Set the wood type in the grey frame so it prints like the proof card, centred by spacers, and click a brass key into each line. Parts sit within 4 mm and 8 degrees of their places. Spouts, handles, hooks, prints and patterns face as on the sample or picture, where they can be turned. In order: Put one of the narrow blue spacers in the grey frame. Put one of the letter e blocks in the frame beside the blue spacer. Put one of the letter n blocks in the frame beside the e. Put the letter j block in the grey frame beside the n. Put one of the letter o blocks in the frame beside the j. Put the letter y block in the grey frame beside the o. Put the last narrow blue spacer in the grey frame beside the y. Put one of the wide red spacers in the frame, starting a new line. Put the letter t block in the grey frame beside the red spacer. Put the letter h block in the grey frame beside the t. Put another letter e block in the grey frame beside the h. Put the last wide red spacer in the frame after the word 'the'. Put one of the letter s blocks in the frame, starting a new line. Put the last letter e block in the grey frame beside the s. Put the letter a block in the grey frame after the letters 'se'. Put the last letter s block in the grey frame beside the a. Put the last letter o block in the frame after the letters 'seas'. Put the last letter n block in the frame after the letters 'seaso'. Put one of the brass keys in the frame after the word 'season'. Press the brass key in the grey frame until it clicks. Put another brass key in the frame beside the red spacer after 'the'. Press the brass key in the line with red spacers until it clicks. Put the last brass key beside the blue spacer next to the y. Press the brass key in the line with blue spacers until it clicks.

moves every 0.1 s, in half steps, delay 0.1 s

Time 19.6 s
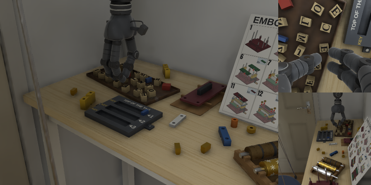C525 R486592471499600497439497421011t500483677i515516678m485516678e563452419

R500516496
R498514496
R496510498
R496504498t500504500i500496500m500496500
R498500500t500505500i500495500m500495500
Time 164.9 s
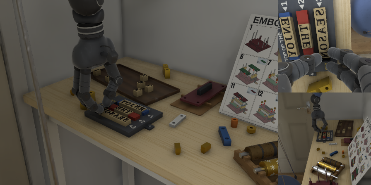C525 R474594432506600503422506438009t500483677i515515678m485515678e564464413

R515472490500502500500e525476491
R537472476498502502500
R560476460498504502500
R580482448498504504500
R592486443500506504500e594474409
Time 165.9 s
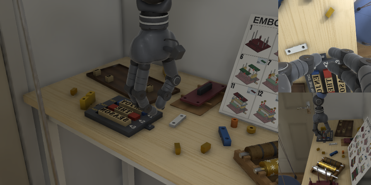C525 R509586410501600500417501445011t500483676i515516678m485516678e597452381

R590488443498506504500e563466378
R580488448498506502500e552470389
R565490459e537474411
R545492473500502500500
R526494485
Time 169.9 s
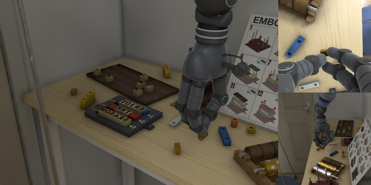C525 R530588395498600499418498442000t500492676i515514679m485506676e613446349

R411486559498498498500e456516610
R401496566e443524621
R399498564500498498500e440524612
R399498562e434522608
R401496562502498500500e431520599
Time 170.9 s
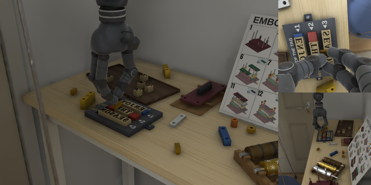C525 R481586428500600499420499440000t500492676i515514679m485506676e579455404

R440506536
R464506520
R483506510
R494504503
hold
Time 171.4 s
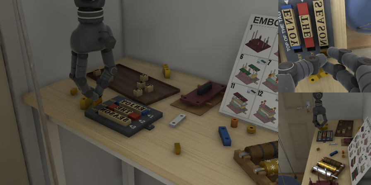C525 R470588435500600499420499440000t500492676i515514679m485506676e566459414

hold
hold
R502508498500498504500
R506520499499496506500
R506522499
R500516496
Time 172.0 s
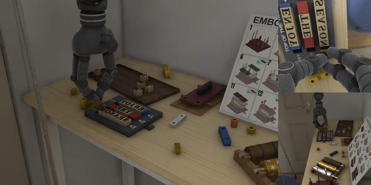C525 R471590435498600499421497439000t500492676i515514679m485506676e568461412

R496510498
R496508500500500500500
R498506500
R498504498
R498504498
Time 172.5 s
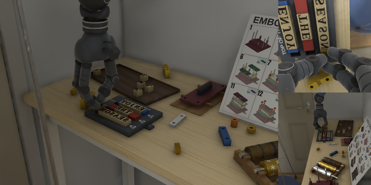C525 R471594435497600499421497438000t500493675i515514679m485506676e568463411

hold
hold
R498504498498500500500t500506497i500489495m500499499
Rt500500499i500493497m500503501
Rt500493501i500498498m500507502
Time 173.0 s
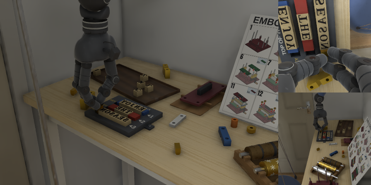C525 R471594435497600499421497438000t500493675i515515680m485506676e568463411

Rt500491502i500500498m500508502
Rt500490503
Rt500490504
R500498500498494502500t500490503e504492500
R502492500495482506500t500490503
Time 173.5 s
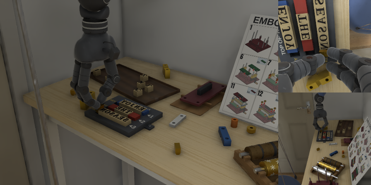C525 R471594435497600498422496438005t500487675i515514677m485514678e568462411

R499492508491472509500i500501501
R496496524489468511500t500498501
R493502525489472509500t500503499
R494506515493482505500t500505499
R496510504498492502500
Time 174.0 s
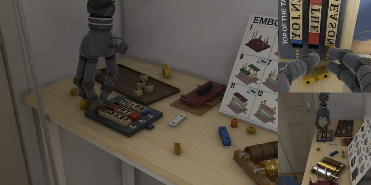C525 R471594439491599488439485422012t500481677i515515678m485515678e567460413

R498512498
R498518496
R498524496
R500530498i500500502
R500534498
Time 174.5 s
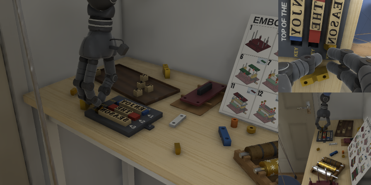C525 R470595439491599487441484421008t500484677i515514676m485515678e566461413

R500536498i500500504
Ri500500506
Ri500500506
Ri500500507
Ri500500507
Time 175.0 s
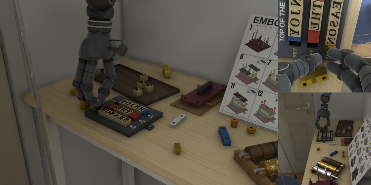C525 R470596439491598484441482422008t500484677i515514674m485515678e564461414

R502522498i500500508
R504504500i500501509
R504490500t500499500i500504507m500501500e519490488
R502484498i500504505e517488490
R499482494508500499500i500506503e513488493
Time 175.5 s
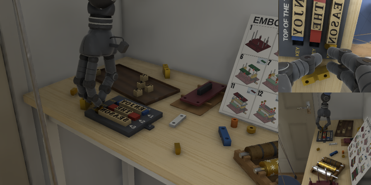C525 R471594440491599486441483421010t500483677i515516682m485515678e566459414

R495480493508502497500i500501498
R493484491511506491500i500498495
R493488491515510488500i500497495
R493490489518510484500
R493494487520512482500
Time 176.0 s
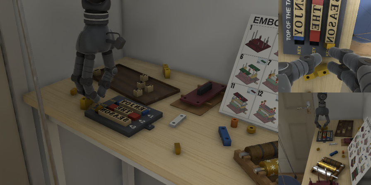C525 R470590438496600494437493423011t500483677i515516679m485516678e566458415

R490494485520512482500
R490494485522512482500
R489494487522512482500
R492496485522512482500e441496542
R489496487520512486500e435484547
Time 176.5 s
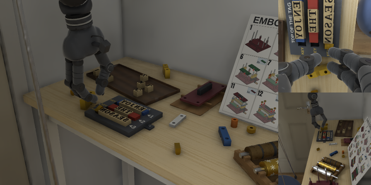C525 R469589436512598513430517431011t500483677i515516678m485516678e557459421

R491496487515508488500e437480546
R493496489511506491500e448482535
R495496493507504495500e461480526
R496498496502502496500
hold
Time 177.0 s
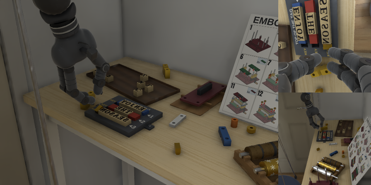C525 R468588434521595525427532439011t500483677i515516678m485516678e542454431

hold
hold
R500506496e504500498
R505514494
R504518496
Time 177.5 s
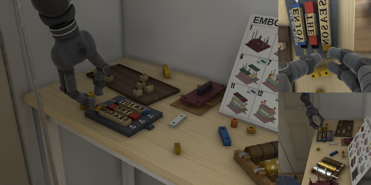C525 R468590433522594525427533440011t500483677i515516678m485516678e540454432

R502518496
R500516496
R498514498
R498510498
R498506498
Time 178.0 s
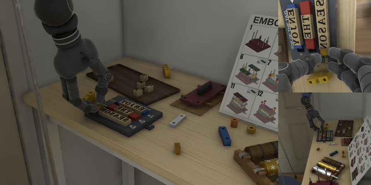C525 R469594433522594525427533440011t500483677i515516678m485516678e541458431

hold
hold
Rt500504500i500496500m500496500
Rt500505500i500495500m500495500
Rt500505500i500495500m500495500
Rt500505500i500495500m500495500
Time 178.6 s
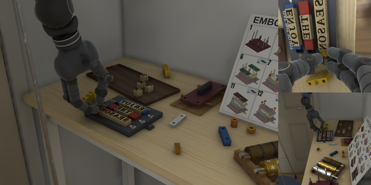C525 R469594433522594525427533440003t500486677i515513678m485512678e541458431

Rt500503500i500499500m500498500
Rt500504498i500496498m500498499
Rt500507496i500493496m500496497
Rt500509495i500491496m500494497
Rt500508496
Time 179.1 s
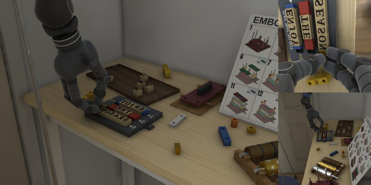C525 R469594433522594525427533440000t500490676i515512679m485508677e541458431

hold
R496494498
R494488495
R492484495
R494482495
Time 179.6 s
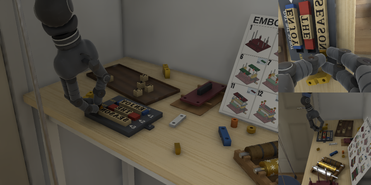C525 R469593432522594525427533440000t500491675i515513679m485505676e541457431

R496486498498502502500
R498490502495502506500
R502492504491502509500
R503490506489502511500
R503490508484502514500
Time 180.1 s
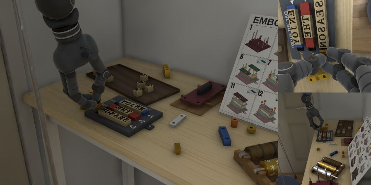C525 R469591433518596520425527439000t500491675i515513679m485505676e548455428

R503490508482502516500
R503490510482504518500
R503490510484504516500e554486467
R503490508486502515500e541486474
R501492506489502511500
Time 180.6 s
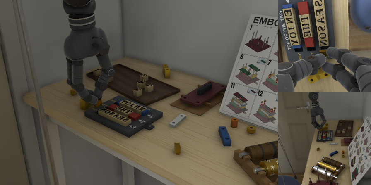C525 R470589434506600506421508439000t500491675i515513679m485505676e559452422

R500494504493502507500
R500494502496500504500
hold
R498498498500500502500
hold
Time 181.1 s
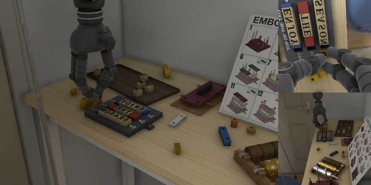C525 R470588436500600500421500439000t500491675i515513679m485505676e563450419

R498498498500500500500
R498500500
R502508498495498506500
R506516497493496511500
R508516497
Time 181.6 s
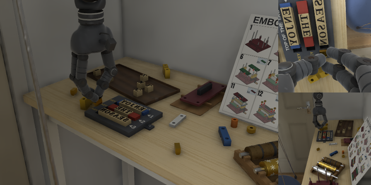C525 R470590435497600497421496439000t500491675i515513679m485505676e566452416

R504514498500498504500
R498510498
R496506498
R494502495
R496502496
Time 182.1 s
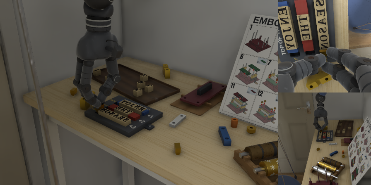C525 R471593435494600496422493438000t500491675i515513679m485505676e567454415

R498502496
R498502498
R498502500
R498502500
R498502500
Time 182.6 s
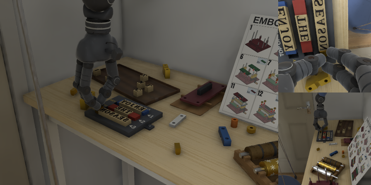C525 R471594434494600496422493438000t500491675i515512679m485505676e567455415

hold
hold
hold
Rt500506497i500491496m500499500
Rt500501499i500496498m500504501
Rt500495501i500500499m500508502
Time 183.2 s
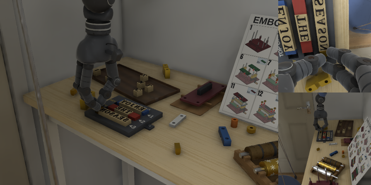C525 R471595435494600496422493438000t500491675i515512679m485505676e567455415

Rt500494501i500502499m500509502
Rt500494501i500503500
hold
R498494500498494500500t500499500
R498486500496484504500
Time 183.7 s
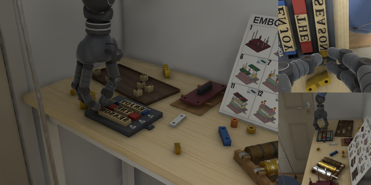C525 R471595434494600496422493437008t500484677i515514678m485514678e567455415

R497486510493474505500
R495494526491468507500
R495504528493472505500
R496508516496482504500e484494514
R498510504e491500507
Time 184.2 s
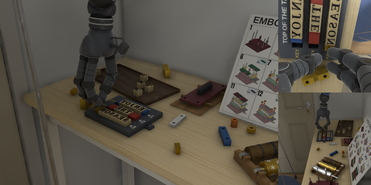C525 R471594439491599488440485422008t500484677i515514678m485514678e564452418

R498512498500498500500
R496514496
R496518496
R498524498i500502502
R498528498i500503503
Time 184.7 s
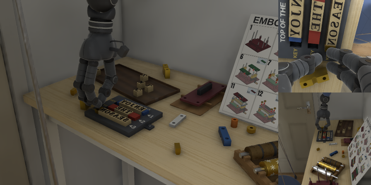C525 R470596439491599487441484421007t500484677i515512675m485514678e563453419

R500530498i500504505
Ri500504506
Ri500504507
R500528498i500505507
Ri500505508
R500518500i500506509
